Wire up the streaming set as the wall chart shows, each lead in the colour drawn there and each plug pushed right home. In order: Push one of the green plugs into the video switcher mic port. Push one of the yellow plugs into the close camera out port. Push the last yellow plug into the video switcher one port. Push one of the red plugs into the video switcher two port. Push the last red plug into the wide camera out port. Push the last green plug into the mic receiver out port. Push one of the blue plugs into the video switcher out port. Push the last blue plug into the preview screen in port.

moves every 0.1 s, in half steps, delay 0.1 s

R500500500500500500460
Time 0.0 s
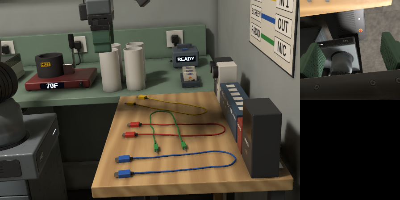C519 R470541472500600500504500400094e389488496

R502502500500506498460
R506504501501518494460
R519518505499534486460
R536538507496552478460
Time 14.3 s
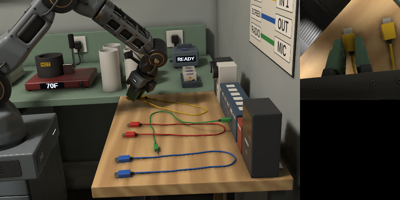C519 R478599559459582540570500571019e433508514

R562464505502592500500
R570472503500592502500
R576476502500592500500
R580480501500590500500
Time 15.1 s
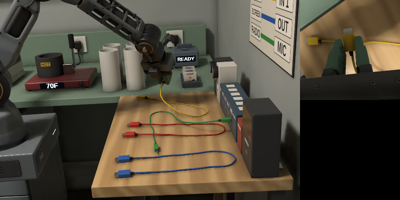C519 R511588559534582547581500441019e427502512

R554494496500560500500
R544496498500550500500
R538498499500544498500
R534498496500542498500
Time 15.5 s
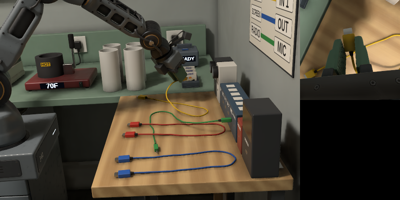C519 R521587559550581530551500414019e429505515

R530498496500542500500
R532500496500544502500
R533500494500548500500
R533498494500548498500
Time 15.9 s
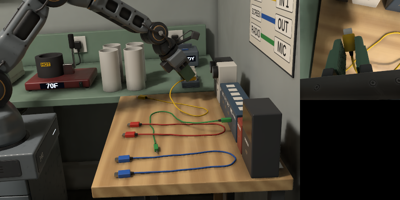C519 R527587558556582514525500403019e432508519

R531498494502544498500
R528500495502530500500
R522500498500514500500
R514500499500504500500
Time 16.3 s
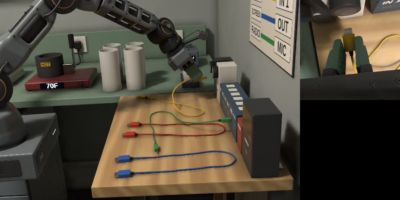C519 R534587557559581499498500400019e436513522

R504500499
hold
hold
R504514499
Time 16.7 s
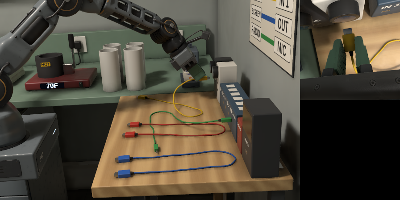C519 R535587557559581499497500400019e436514522

R508530499
R512542500
R516542499
R518534499
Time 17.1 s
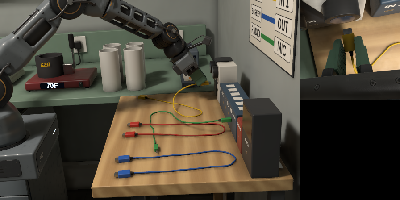C519 R537594557559581499497500400019e440518523

R518524499
R516512499
R514504499
R514500499
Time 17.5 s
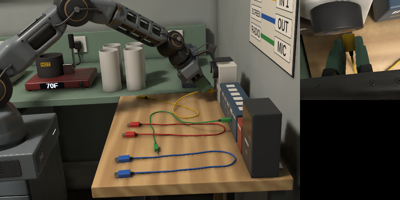C519 R541598557559581499497500400019e443522524

R516500499
R516500499
R520500498
R524500499
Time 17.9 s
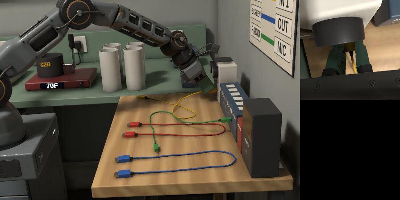C519 R543598557557582498497500400019e444524524

R526500499
R524500499
hold
R520500498
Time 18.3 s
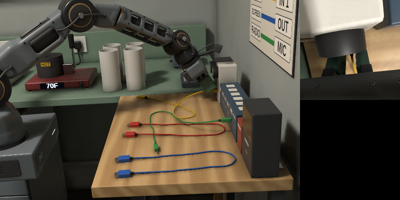C519 R544598557557582498497500400019e445526524

hold
R518500499
R508502499
R498502498
R496502501
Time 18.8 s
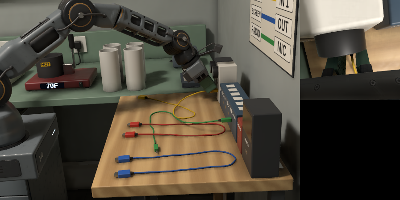C519 R544598557558581499498500400019e445524524

hold
hold
R498500498498500500510
hold
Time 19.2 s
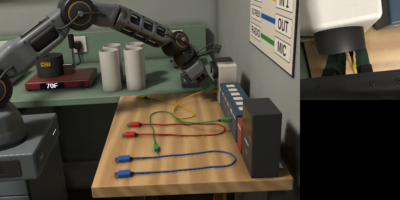C519 R544598557559581499498500400019e444524524

hold
hold
hold
hold
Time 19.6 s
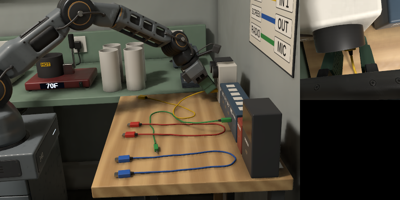C519 R544598556559581498498500400029e444524524

R494492499
R484480501
R468470504500490500500
R453466509500470500500
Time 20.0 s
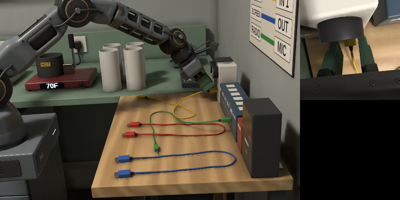C519 R538594557559581502504500400029e441519523

R451470511500456500500
R459480512500452502500
R467490510500452502500
R469492510500454500500
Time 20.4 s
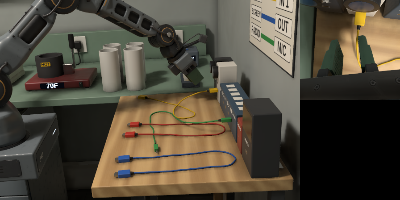C519 R531590559555581520534500406029e435510519

R469494510500456500500
R470496512500454500500
R466496513500448500500
R460498514500440500500
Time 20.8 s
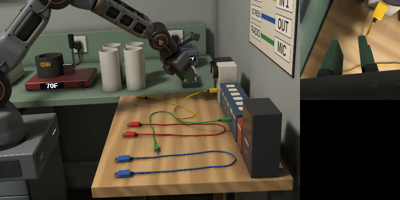C519 R523589562544581538565500424029e432507515

R456500514500432500500
R450500518498422500500
R444502517498414500500
R442506517500410500500
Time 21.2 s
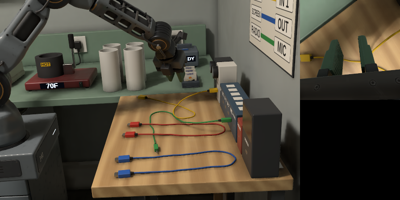C519 R511589566512582556598500479029e434508513

R444510515500408500500
R445512510500408500500
R447514510498408500500
R452518507498408500500
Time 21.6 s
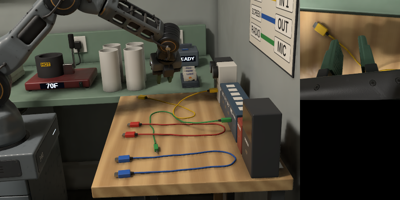C519 R499591568474582551589500546029e439514516

R460520505500416500500
R470520502500428500500
R478520502500448500500
R487522505500474500500
